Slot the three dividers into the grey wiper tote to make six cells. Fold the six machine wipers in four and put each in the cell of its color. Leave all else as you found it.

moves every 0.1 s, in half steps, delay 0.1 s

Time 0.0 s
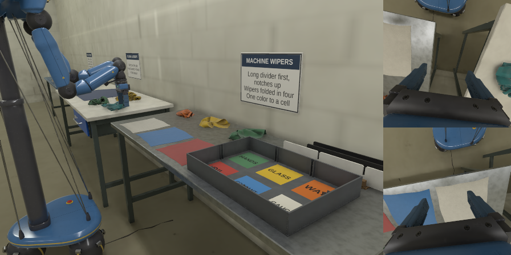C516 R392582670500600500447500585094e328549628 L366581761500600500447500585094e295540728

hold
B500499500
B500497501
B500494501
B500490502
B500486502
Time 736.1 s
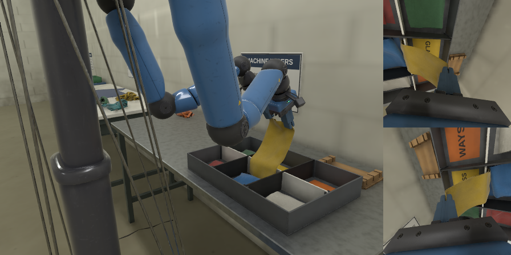C516 R585573490535589529423545454003e520544412 L574570512550587503577454545002e474545487

R520524512497500505500 L523526512497500505500
R520526512497500505500 L521528514497500505500
R520526512497500505500 L521528514497500505500
R520526512498500507500 L521528514497500505500
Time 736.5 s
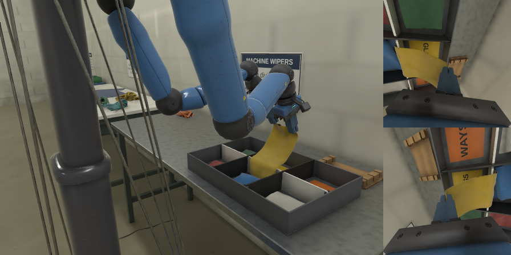C516 R589579493531591527422540453003e524542416 L579576515546589501579459546002e480542489

R519528510498500507500 L520530512497500505500
R516528510497500505500 L519530510497498505500
R515528509 L517532512498498504500
R515528509497500503500 L516532510498500504500
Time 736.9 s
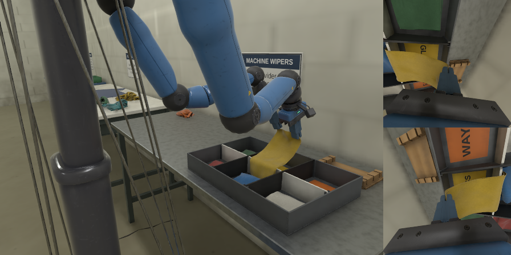C516 R594585495527593525420536452003e528539419 L584583518542591499580464548002e485539492

R515530509498500504500 L516532510498500504500
R516528510498500504500 L516532510497500503500
R515530509498500504500 L516532510497500503500
R517526512498500504500 L517530512498500504500
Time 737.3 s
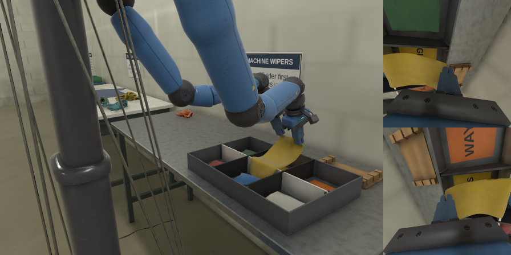C516 R597592497524594523419533451003e532535423 L587591520539592497581467549002e490536494

R520524512498500504500 L521526514498500504500
R523520512 L525520515
R525516515498500501500 L525516515500500503500
R525510515498500501500 L524512514
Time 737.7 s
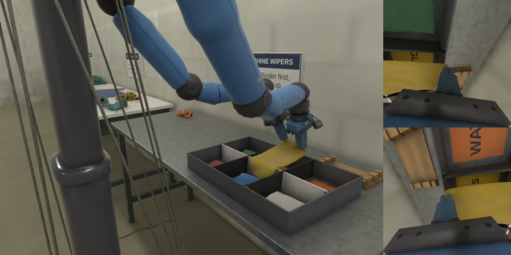C516 R602598500522595522418530451003e538529428 L593596523537593496582469549002e498530498

R521506514 L521508514
R515504509 L516506510
R511502507 L511504507498500501500
hold
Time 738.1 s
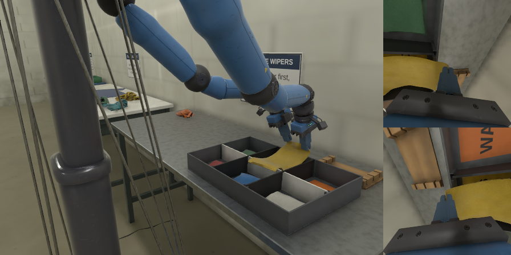C516 R606599503521595521418529451003e542525432 L597598526536593496582470549002e503525500

hold
R499498498498500501500
hold
hold
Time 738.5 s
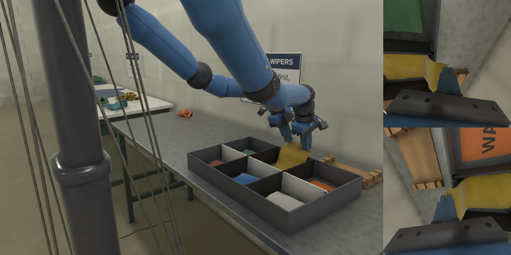C516 R607599503521596521418529451003e543523433 L597599526536593495582471549002e504523501

hold
hold
hold
R495498497 L493496495
R489498493 L487492490498500501500
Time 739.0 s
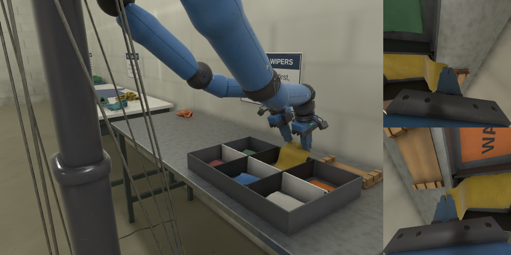C516 R606599503521596521418529451003e542524433 L597598526536593495582471549002e503524500

R483496488500500503500 L479490486
R480494485498500504500 L473488483498500504500
R479496484498500504500 L471488480498498504500
R479496486498500504500 L472490479498498504500
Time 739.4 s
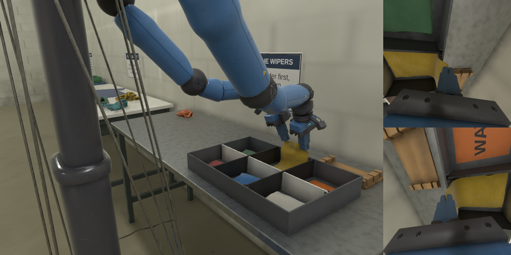C516 R602598500519596520417527450003e539528429 L592596522534594494582473550002e497530497

R477498485498500504500 L471494480497500505500
R479498484497498503500 L472496481
R479502484 L472500481498498501500
R479504486498496501500 L472502481498496501500
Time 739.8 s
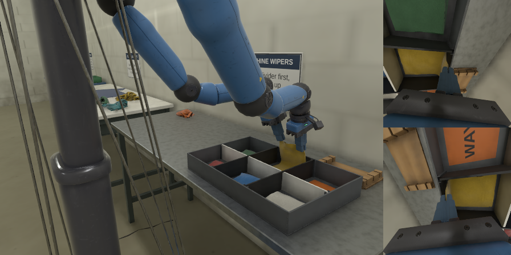C516 R598598497517597519417524449003e535532426 L585595518532594493582475551002e491535494

R479506486500496503500 L472504481500496503500
R477506485500496503500 L472508481500496503500
R477510485498496501500 L474512480498496501500
R479514486497496503500 L475514482497496503500
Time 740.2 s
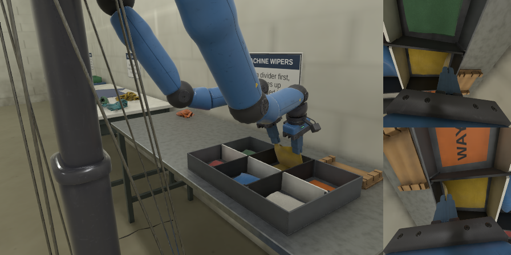C516 R593600493515597518419523446003e532536422 L579597514531595494581477554002e485539491

R481514487 L473516483
R479516486500496503500 L475518485497498503500
R477518485498496504500 L476520483498496504500
R477520485497496503500 L477520485500496503500
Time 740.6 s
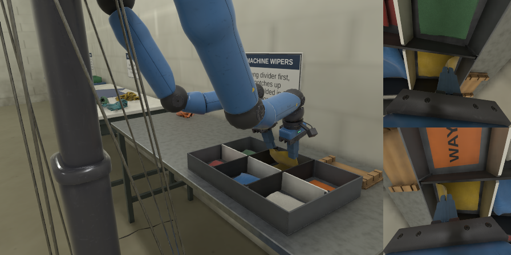C516 R588604490512598518420520444003e529538420 L574601511529595493580480556002e481542489

R479522486497498503500 L477524485498498504500
R481522487498498504500 L479524486497498503500
R481524487498498504500 L479526486497498503500
R480524488498500504500 L480526488497500503500
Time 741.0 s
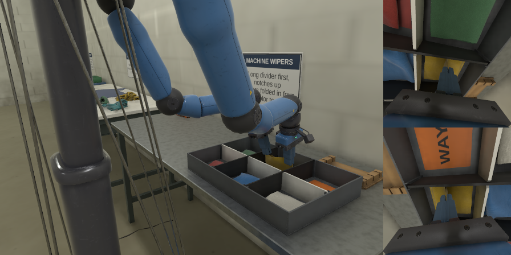C516 R584609487510598516420517442003e527540417 L569606507527596492580482558002e477544488

R482518491 L485520491498500504500
R488514492498500501500 L488516494
R493508495 L495508497
hold
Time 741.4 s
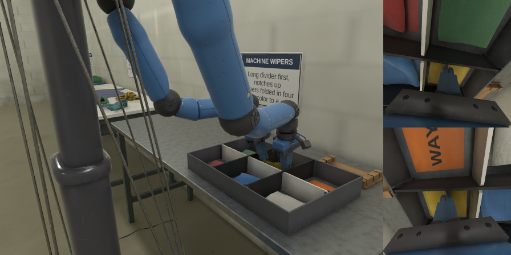C516 R581612486509598515420516442003e526541416 L566610506526596491580484558002e476544487

hold
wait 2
R500502500 L499502498
R499506498498500501500 L499506498498500501500
R499508498 L497510500
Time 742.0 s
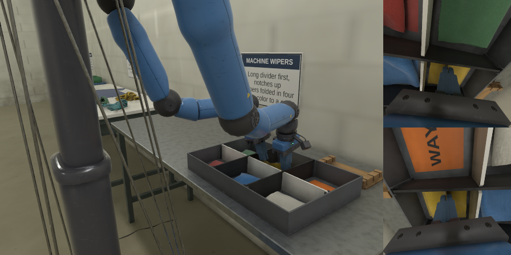C516 R581613486509599515420516442003e526541416 L566611506526596491580484558002e476544487

R497510500 L497510500
R496510498 L496510498498500501500
R496510498498500501500 L496510498
R499510498 L497510500
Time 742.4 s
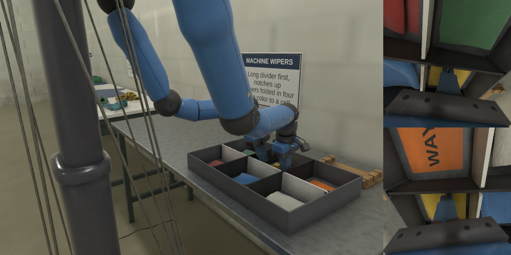C516 R580615485508599514420515442003e526540417 L566613506525596490580485558002e476544487

R499508498 L499510498
R499508498 L499510498498500501500
R497508500 L499506498
hold
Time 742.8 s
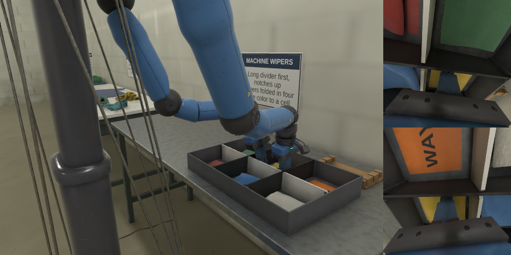C516 R580617485508599514420514442003e526540417 L566615505524596489580486558002e476544487

hold
hold
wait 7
R500500500498500501514 L500500500500500500515
hold
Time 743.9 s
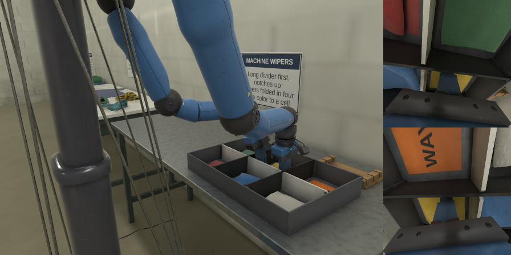C516 R580617485507599513420514442003e526540417 L566615505524596489580486558002e476544487

hold
hold
hold
hold
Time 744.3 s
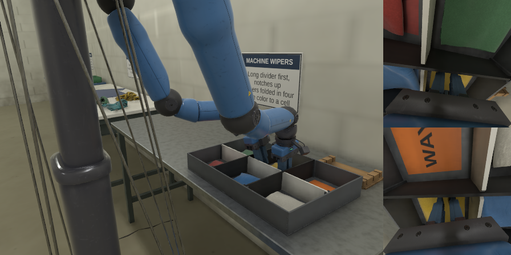C516 R580617485507599513420513442017e527540418 L566615505524596489580486558017e476544487

hold
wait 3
R499494498 L497494500
R499488498 L497488500
R499480498503500500500 L499482498
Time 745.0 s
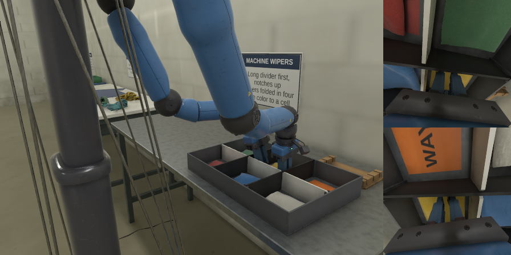C516 R580616485507599513420514442017e526540417 L565614505524596489580486558017e476544487

R497474497 L499476498
R497470497 L496470498
R497466497 L496464498
R497462497 L497462500503500500500
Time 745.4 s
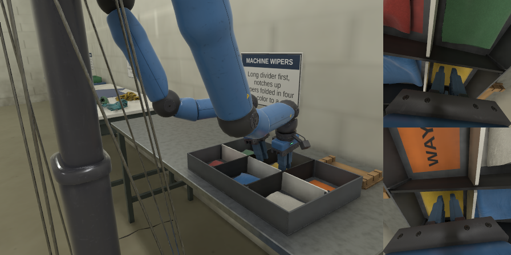C516 R580610485507599514420514442017e525542415 L565608505524596489580486558017e474545487

R497462497502500499500 L497464500
R497464497 L496464501502500499500
R497466497502500499500 L494466502
R497466497503500497500 L491468508500500497500
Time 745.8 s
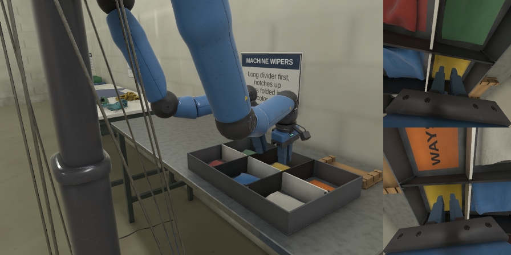C516 R579602484508598516420516442017e523543413 L564600505525596491580485558017e473545486

R496468495503500497500 L486470511502502496500
R495472494506502498500 L484472515505504496500
R494474492509502498500 L481476518505504496500
R494474492509502498500 L481478521503502495500
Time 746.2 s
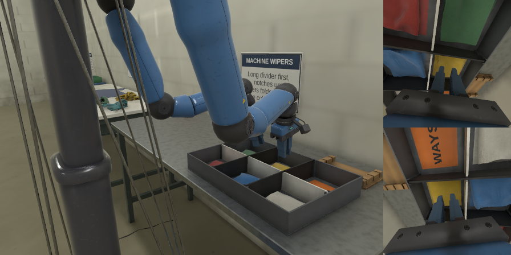C516 R578595483510597520420520444017e521544410 L560594509528596493581481556017e469547486

R494474492506502498500 L479478522503502495500
R494474492506502498500 L479478522505502496500
R494476492507502499500 L479476522505504496500
R494476492509502498500 L479478522503504495500
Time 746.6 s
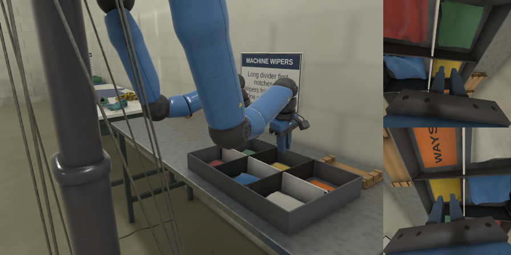C516 R577589481512596525419524446017e518546406 L556588514531595495581476553017e465548486

R494476492509500498500 L479478522503502495500
R494474492509500498500 L479476522505502496500
R495474494506502498500 L481478521505502496500
R495480494506502498500 L481482518503502497500
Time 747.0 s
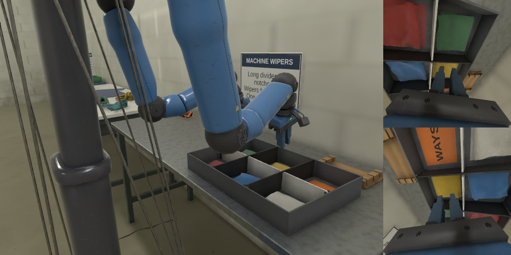C516 R575584479514594531419529449017e516547403 L551584519535594497581471551017e462549486

R496482495506502498500 L484484515503502497500
R496486495504502499500 L490488513
R497492497 L493492508502502499500
R499496498
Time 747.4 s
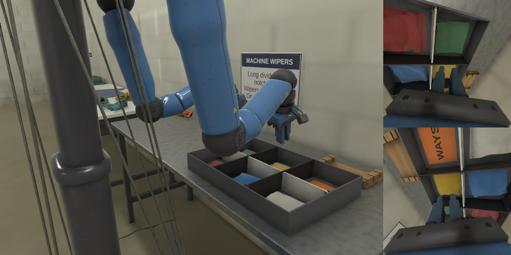C516 R575581479515593534419531451017e514548401 L549581521536593498581469549017e460549486

hold
hold
B500501500
B500503500
B500506500
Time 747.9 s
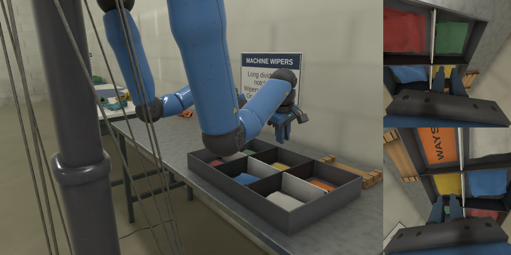C516 R574581479515593534419531451017e514548402 L549581522536593498581469549017e460549486

L498498501 B501511500
B501516500
B501520500
B501524500
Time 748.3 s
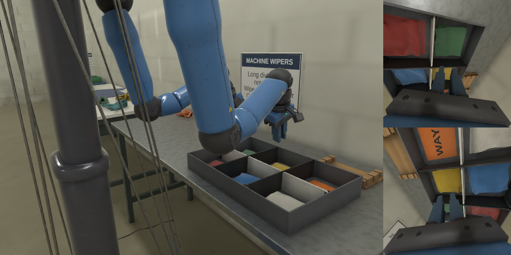C516 R572581484515593534419531451017e511548408 L546581527536593498581469549017e457549492

B502528500
L498500501 B503532500
B503536500
B503540500
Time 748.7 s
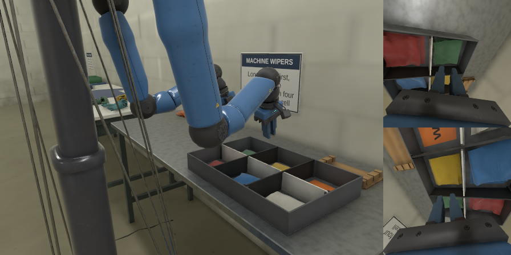C516 R565581497515593534419531451017e505548420 L539581540536593498581469549017e450549504

B503543500
B503546500
B503549500
B503552500
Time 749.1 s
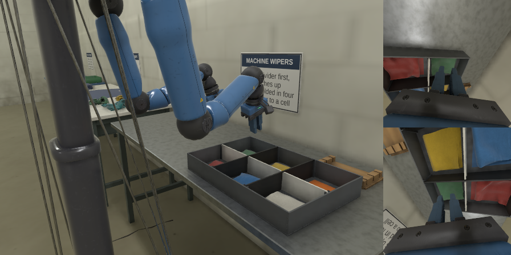C516 R556581515515593534419531451017e496548438 L530581558536593498581469549017e441549523

B503554500
B504557500
B504559500
B504561500
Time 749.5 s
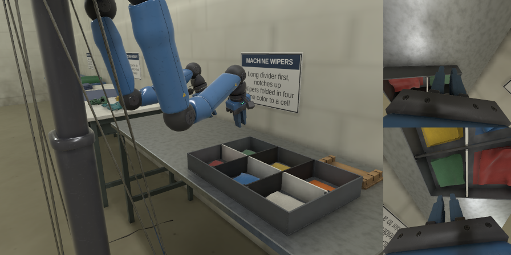C516 R546581535515593534419531451017e487548455 L520581577536593498581469549017e433549539

B504562500
B505563500
B505564499
B504565499
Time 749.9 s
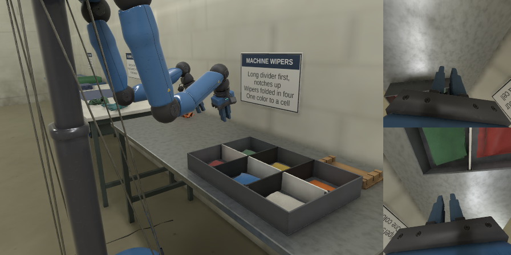C516 R531581563515593534419531451017e471548486 L505581606536593498581469549017e417549570

B504565500
B504564500
B504564500
B504563500
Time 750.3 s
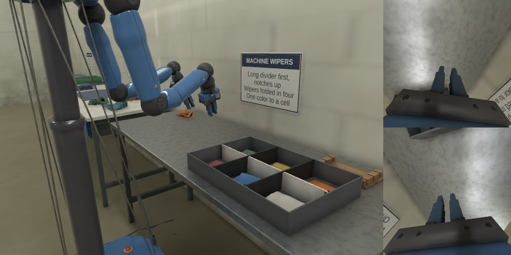C516 R518581589515593534419531451017e458548511 L492581631536593498582469549017e404549596

B505563500
B505561500
B504560500
B503558500
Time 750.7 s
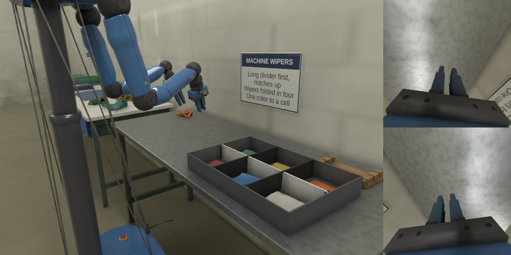C516 R506581613515593534419531451017e446548536 L480581656536593498582469549017e391549620

B504556500
B504553500
B503550500
B503547500
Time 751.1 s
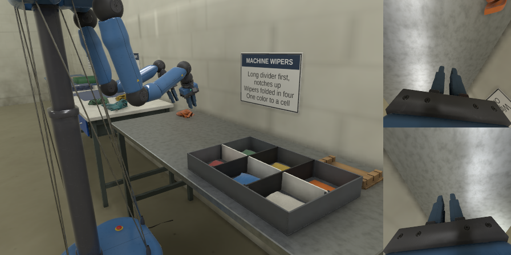C516 R495581635515593534419531451017e435548557 L469581677536593498582469549017e380549642

B503545500
B503541500
B503537500
B502533500
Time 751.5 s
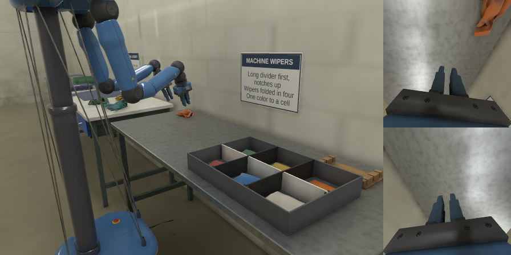C516 R486581651515593533419531451017e426548574 L460581694536593498581469549017e372549658

B502530500
B502526500
B502522500
B501517500
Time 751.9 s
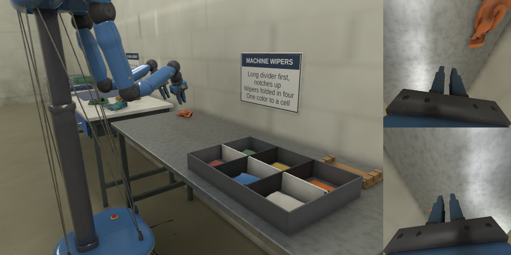C516 R481581662515593534419531451017e421548585 L455581705536593498582469549017e367549669

B500513500
B500508500
B500504500
hold
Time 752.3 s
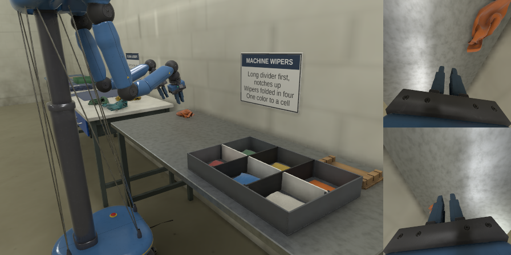C516 R479581665515593533419531451017e419548588 L453581708536593498581469549017e365549672

hold
R502500499
hold
hold
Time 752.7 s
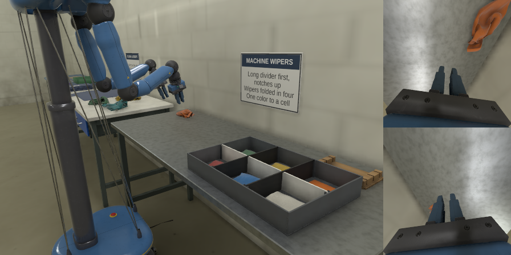C516 R479581665515593534419531451017e419548588 L453581708536593498582469549017e365549672

R500498510503496497523 L495494504499498498509
R502498519505494493500 L492486506499496496500
R503496526508490491500 L489478509499494493500
R505494535511486488500 L486472511499492493500
